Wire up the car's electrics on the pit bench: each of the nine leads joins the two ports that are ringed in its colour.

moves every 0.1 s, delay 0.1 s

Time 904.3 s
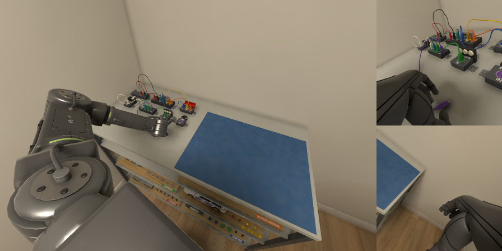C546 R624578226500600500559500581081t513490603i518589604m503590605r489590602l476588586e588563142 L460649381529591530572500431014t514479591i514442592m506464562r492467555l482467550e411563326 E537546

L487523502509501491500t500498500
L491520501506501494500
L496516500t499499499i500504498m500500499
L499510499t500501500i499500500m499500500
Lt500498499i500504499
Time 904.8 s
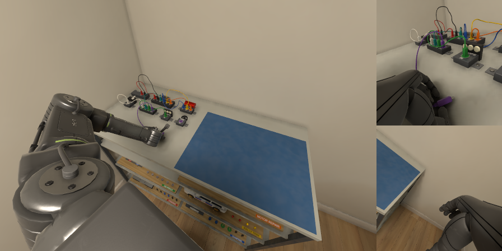C546 R624578226500600500559500581081t513490603i518589604m503590605r489590602l476588586e588564142 L457656382535587536571500430011t514477590i515445591m505464562r492467555l482467550e412566326 E537546

Lt500500501i500498501
hold
hold
L499502500i499498501
Lt499502501i499498501
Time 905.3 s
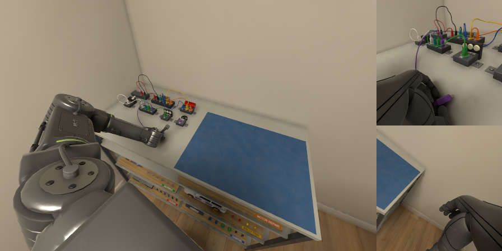C546 R624578226500600500559500581081t513490603i518589604m503590605r489590602l476588586e588564142 L457656382535587535571500430010t515477590i515444591m505464562r492466556l482467550e412566326 E537546

Lt500496501i500504501
L499501500
Lt500496500i501505500
L500501500i500505500
Lt499498500i500505500
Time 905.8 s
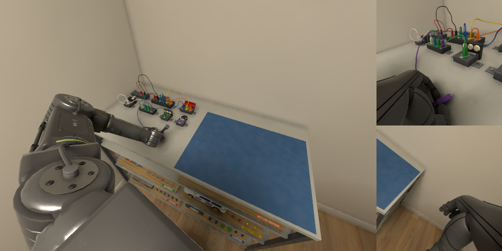C546 R624578226500600500559500581081t513490603i518589604m503590605r489590602l476588586e588564142 L457656382535587536571500430004t515473590i515449592m505464562r492467555l482467550e412566326 E537546

L500500499i500505500
Lt500498500i501505500
Lt499501500i500501500
Lt500498498i501503498m501499499r500500499
Lt500495498i501505497m501500497r500500497l501500498
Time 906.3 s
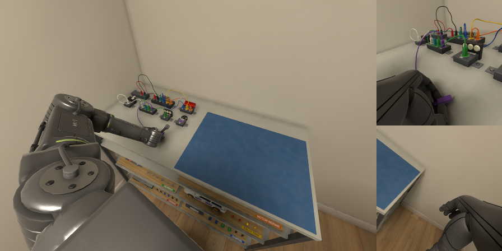C546 R624578226500600500559500581081t513490603i518589604m503590605r489590602l476588586e588563142 L457656382535587535571500430001t515472590i516453591m505464561r492467555l482467550e412566325 E537546

hold
Lm500500497
Lm500500497r500500498l500500498
Lr500500498
Lm500500497r500500498l500500498
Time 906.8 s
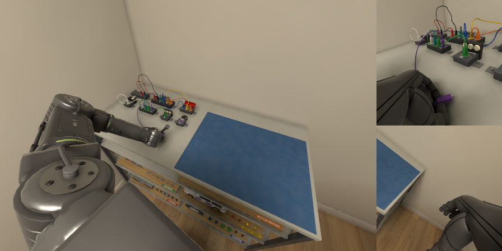C546 R624578226500600500559500581081t513490603i518589604m503590605r489590602l476588586e588563142 L457656382535587535571500430000t515471590i516453591m506464557r492466552l482467547e412566325 E537546

Lt500497499i500503499r500500498l500500498
L499498500i500504499m500499499r500499498l500499498
L499486500t500495498i501506497m500499499
L500473501500501500500t500494498m500499499r500499498l500499499
L503465507499506501500i501507496m500499498l500499498
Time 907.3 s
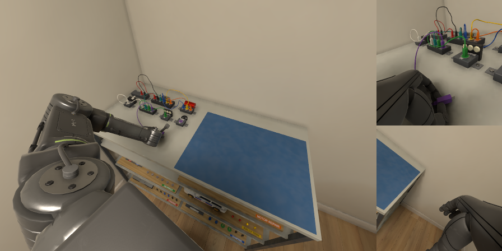C546 R624578226500600500559500581081t513490603i518589604m503590605r489590602l476588586e588563142 L457652382535587535571500430000t515470590i516454592m506463555r492465550l482466545e410564324 E537546

L506466514497512503500r500499498
L509472521495517505500
L511477525494520506500
L512480527494521506500
L513481527494522506500
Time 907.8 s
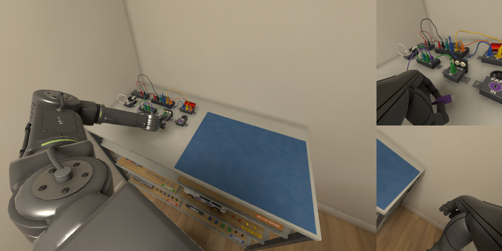C546 R624578226500600500559500581081t513490603i518589604m503590605r489590602l476588586e588563142 L461641390535591521554498416000t515470590i515454592m506462553r492465548l482465543e407560323 E537546

L513482527494522506500
L513482527494522507500
L513481527494522507500
L513481527494522507500
L513481527494522506500
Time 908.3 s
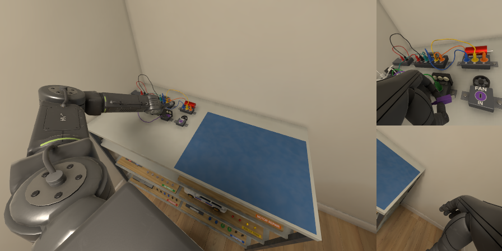C546 R624578226500600500559500581081t513490603i518589604m503590605r489590602l476588586e588564142 L467633402529596499522493403000t515470590i515454592m506462553r492465548l482465543e413558327 E537546

L513482527494522506500e526494517
L513482527494522506500t501494497r500499499
L514481527494522507500
L514482525494522507500t501492496i502508495
L514484523495523506500t501491496i502510494
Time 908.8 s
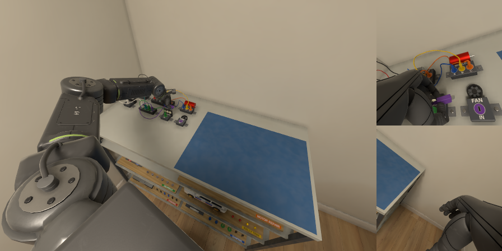C546 R624577226500600500559500581081t513490603i518589604m503590605r489590602l476588586e588563142 L472625414516597482491483402000t515470590i516454592m506462553r492464547l482465543e426557335 E537546

L512488517498522505500t501490495i502511493
L511491512502522505500t501489494i501512492
L508495505507521505500t502487494i502513491
L506498500511520504500
L505500496513520503500t502489495i502512493m500500499
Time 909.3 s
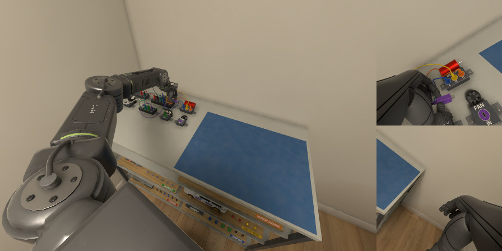C546 R624577225500600500559500581081t513490603i518589604m503590605r489590602l476588586e588564141 L476623418505599484465486407000t515469590i515454592m506462553r492464547l482465543e434558338 E537546

L504502494513520503500t501494497i502508495
L505503493513520503500t501495498i502507496
L504503493512518502500i501507496
L503502495509513501500
L501500497
